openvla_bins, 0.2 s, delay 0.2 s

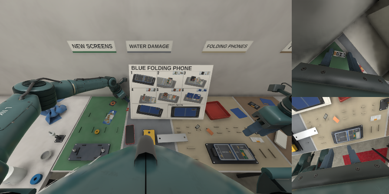R 380 123 338, -1 69 72, 100 0 1, 43. L -147 13 736, 31 49 82, 59 58 -57, 44. Base. Head 0 46. Camera 1359, 0 -69 -72

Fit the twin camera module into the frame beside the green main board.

128 128 128 128 128 128 99 128 129 129 128 128 128 103 128 128 128 128 128
